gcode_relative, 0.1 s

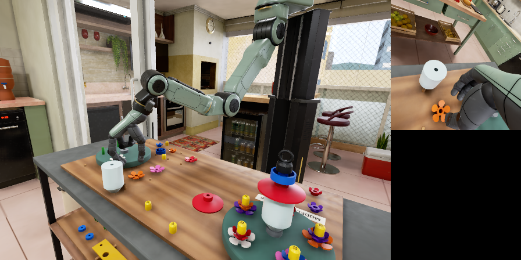R 722 193 77, -17 5 -98, 95 -26 -18, 41, tips 20 26 149, 31 86 150, 9 86 150, -13 49 79. Base. Camera 725 826 345, -33 -91 -26, -94 33 3

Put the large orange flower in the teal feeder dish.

G91 G1 X-1.4 Y2.7 Z-4.8 A0.1 B0.0 C-3.2 S40.6
